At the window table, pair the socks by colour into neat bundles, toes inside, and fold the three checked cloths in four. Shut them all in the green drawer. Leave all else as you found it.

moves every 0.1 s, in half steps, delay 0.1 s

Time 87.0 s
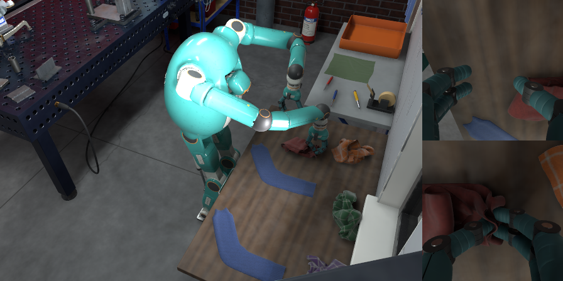C544 R612817553505600498586495449000t500493642i512507645m488507645e542744528 L587796600500600500577500436049t500534645i512467647m488468647e599741673

R492480502496500491500
R489480505496500491500
R488480508495500489500
R487480506494500487500
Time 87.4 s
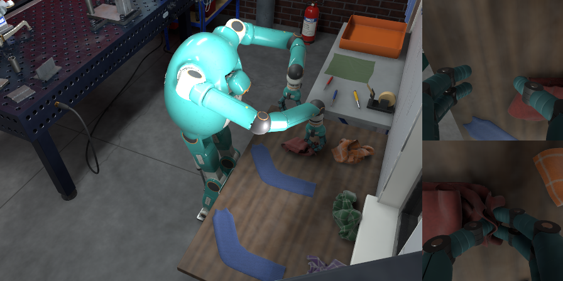C544 R611813553512599494585486449000t500493642i512508645m488507645e540743522 L587796600500600500577500436049t500534645i512467647m488468647e599741673

R487480506495500489500e491484476
R488482508495500489500
R490484507496500491500
R491490504497500495500
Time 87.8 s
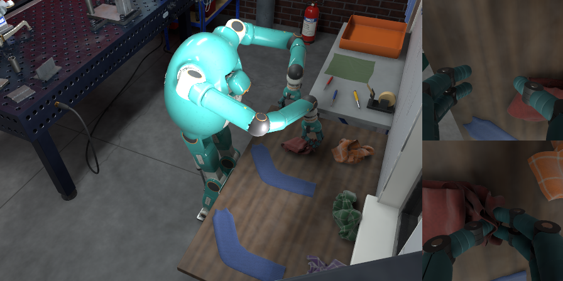C544 R608809555521597490583477450000t500493642i512508645m488507645e537740517 L587796600500600500577500436049t500534645i512467647m488468647e599742673

hold
R498500501499500498500
hold
hold
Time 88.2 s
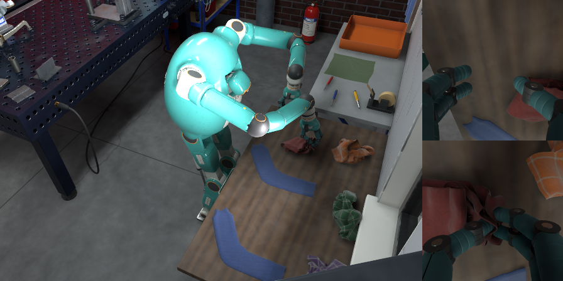C544 R607808555524597489583474450000t500494642i512508645m488507645e537740515 L587796600500600500577500436049t500534645i512467647m488468647e599741673

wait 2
R497498504
R492496506
R486494507
R480492509
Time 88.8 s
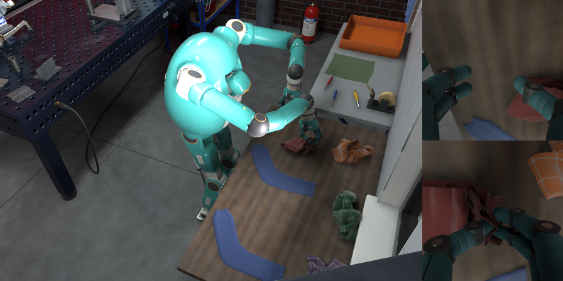C544 R607808556524597489583474450000t500494642i512508645m488507645e536739515 L587796600500600500577500436049t500534645i512467647m488468647e599741673

R478492510
R480492509
R480494509
R478496510
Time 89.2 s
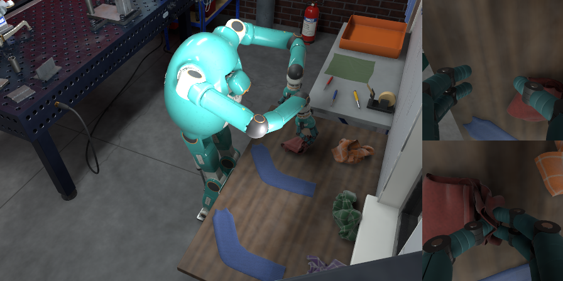C544 R602806558524597489583474450000t500494642i512508645m488507645e535739513 L587796600500600500577500436049t500534645i512467647m488468647e599741673

R479500512500502500500
R479504512500504500500
R478506510501504502500
R478504510
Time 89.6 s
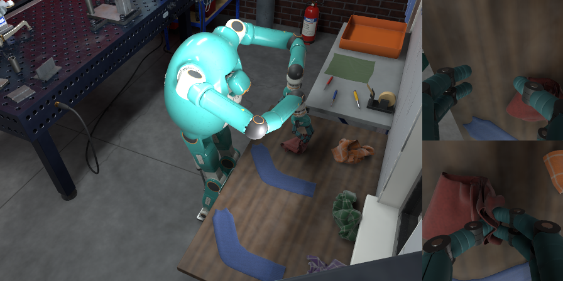C544 R598806560524596489582474449000t500494642i512508645m488507645e534740512 L587796600500600500577500436049t500534645i512467647m488468647e599741673

R480504509502502499500
R481508511503504501500
R480510509502504504500
R481512511502504504500e498502501
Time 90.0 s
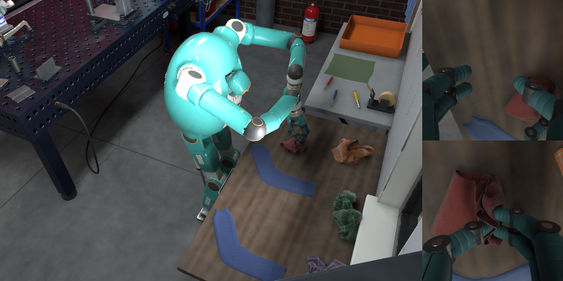C544 R593807562523597489581475446000t500494642i512508645m488507645e533741511 L587796600500600500577500436049t500534645i512467647m488468647e599741673

R482512509502502504500
R482512509504502503500
R484512508504502505500
R489508505502502504500
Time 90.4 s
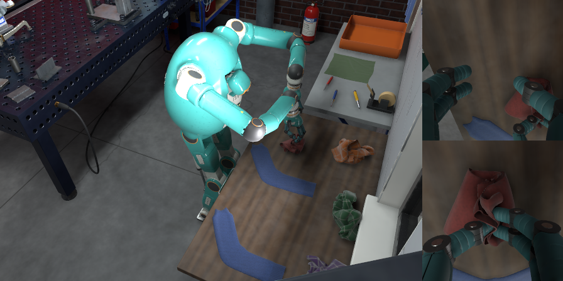C544 R589809565520597490580478444000t500494642i512508645m488507645e532743511 L587796600500600500577500436049t500534645i512467647m488468647e599741673

hold
hold
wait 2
R498502501
R496504502501502502500
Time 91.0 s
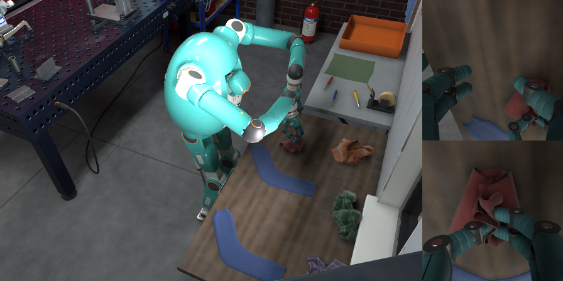C544 R587810565519598491580480444000t500494642i512508645m488507645e532743511 L587796600500600500577500436049t500534645i512467647m488468647e599741673

R494508501504502503500
R492508502504504505500
R492508502503504505500
R493508503503502505500
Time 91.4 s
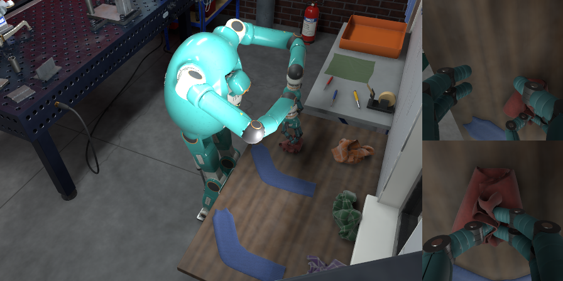C544 R586812566516598493579483441000t500494642i512508645m488507645e532744511 L587796600500600500577500436049t500534645i512467647m488468647e599741673

R493508503503502505500
R493506503503502505500
R495504503503500505500t500511495i500490496m500490496
R495500503502500504500t500499500i500499500m500500499
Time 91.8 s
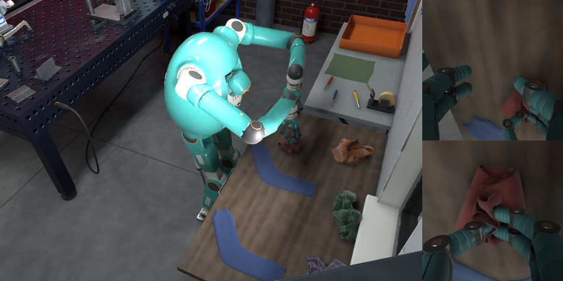C544 R584813566512599494579487440000t500493642i512508645m488507645e532745511 L587796600500600500577500436049t500534645i512467647m488468647e599741673

R495500503502500504500t500492503i500506502m500507502
R495500503502500504500t500490503i500508502m500509502
R495500504502500504500t500489502i500510501m500511502
R495500504502500504500t500494501i500508501m500509501
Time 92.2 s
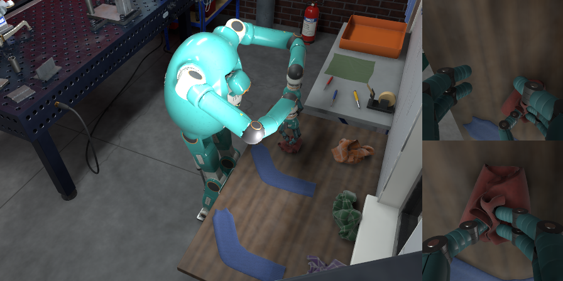C544 R583813567509599495579490440010t500485645i512513646m488513646e532746511 L587796600500600500577500436049t500534645i512467647m488468647e599741673

R496500502502500504500t500495500i500510500m500510500
R496500502502500504500t500497500i500509500m500509500
R495500503502500504500t500496500i500509500m500509500
R495500504502500504500t500495500i500508500m500508500
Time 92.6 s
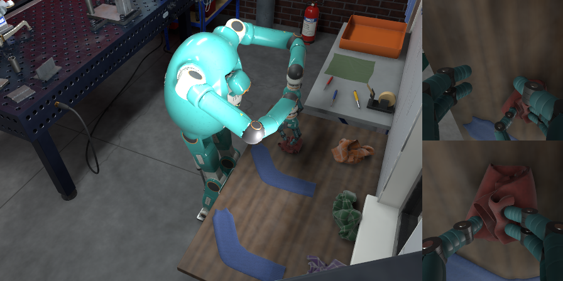C544 R582813568506600497580493440027t500479646i512523647m488523647e532746512 L587796600500600500577500436049t500534645i512467647m488468647e599741673

R494500505502500504500
R494500505502500504500t500497500i500505500m500504500
R492500506502500504500t500498500i500502500
R489500505502500504500t500498500i500502500
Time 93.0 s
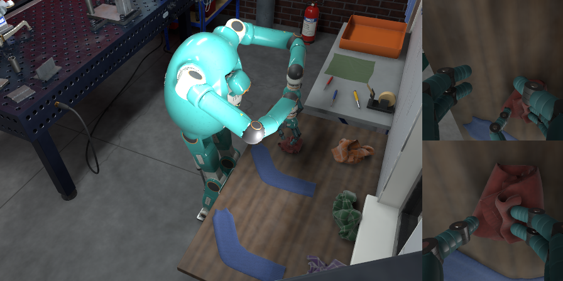C544 R581813569504600498580496440038t500475646i512530647m488530647e532746512 L587796600500600500577500436049t500534645i512467647m488468647e599741673

R487498506502500504500i500500499
R490498507t500497500i500501500
R490500507502500504500t500498500i500499500m500498500
R490500507t500498500
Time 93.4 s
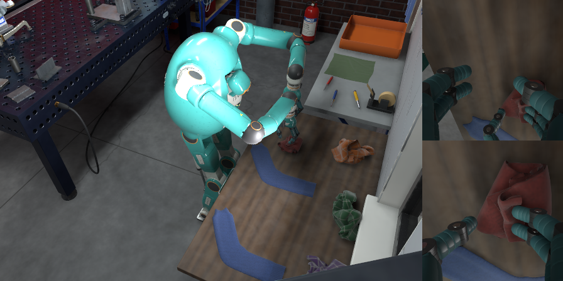C544 R578813570502600499580498440041t500472646i512531646m488531647e532746512 L587796600500600500577500436049t500534645i512467647m488468647e599741673

R492498506i500498500
R495500504501500502500i500498500
R496500502i500498500m500499500
hold
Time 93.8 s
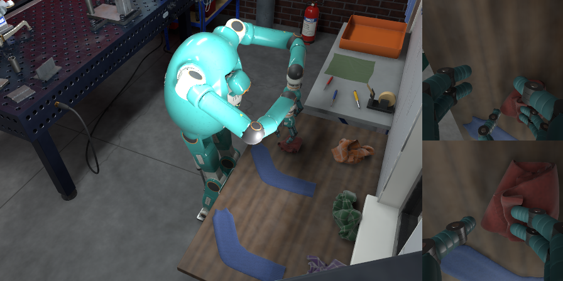C544 R577813571500600500580500440041t500471646i512529646m488529647e532747512 L587796600500600500577500436049t500534645i512467647m488468647e599741673

R500500500
hold
R500498500t500496500i500504500m500504500
R502490499t500492500i500508500m500508500
R501482497i500507500m500507500
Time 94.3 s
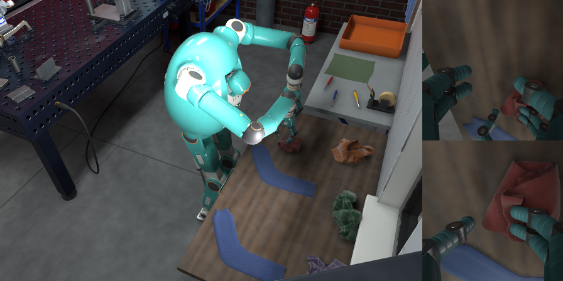C544 R576812571500600500580500440044t500469646i512530646m488530647e532747512 L587796600500600500577500436049t500534645i512467647m488468647e599741673

R502470495
R503464492
R507464486500498500500
R511466477500496500500
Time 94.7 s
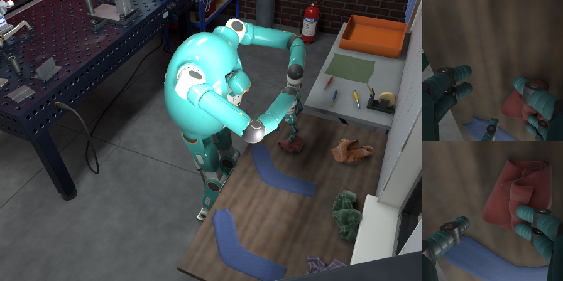C544 R577805570500600500580500440055t500463646i512535646m488535647e532744511 L587796600500600500577500436049t500534645i512467647m488468647e599741673

R514468473500494500500e498472486
R514470473500494500500
R514468473500496500500
R512470474501496502500
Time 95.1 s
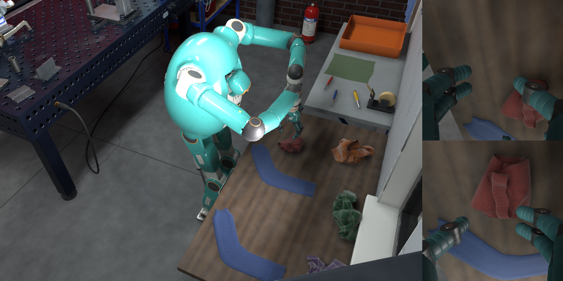C544 R580798564500600500582500443055t500463646i512536646m488535647e531738508 L587796600500600500577500436049t500534645i512467647m488468647e599741673

R509474478500496500500
R508482485500496500500
R505490493
R501498497
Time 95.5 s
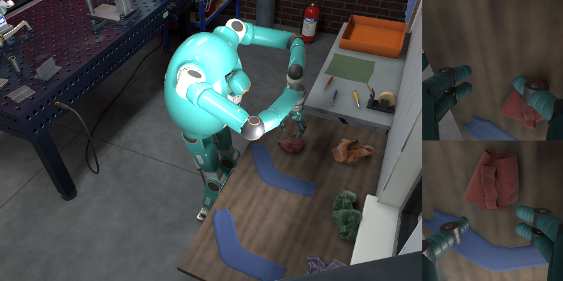C544 R582793560500600500584500445055t500463646i512536646m488535647e531735506 L587796600500600500577500436049t500534645i512467647m488468647e599741673

hold
hold
R501500488500508500500t500504500i500496500m500496500 L495498494500496500500t500499500i500501500
R505500473500514500500t500504499i500498500m500497500 L488498488500492500500t500496499i500503499m500503499
R507500459500522500500t500512498i500491499m500491499 L481498478500488500500t500499500i500501500m500501500
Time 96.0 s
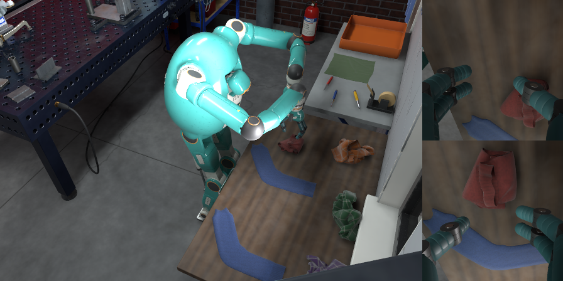C544 R582793558500600500582500442052t500465646i512534646m488534647e530735506 L587796599500600500578500438049t500533645i512468647m488468647e599741673

R509500449500528500500t500503500i500498500m500498500 L476496474500484500500t500496500i500503500m500504500
R511500444500532500500t500510498i500492499m500492499 L474496473500480500500t500501500i500500501m500500501
R511500444500532500500t500496501i500501501m500502501 L473496471500480500500
R510500442500532500500 L473498471500482500500i500499500m500499500
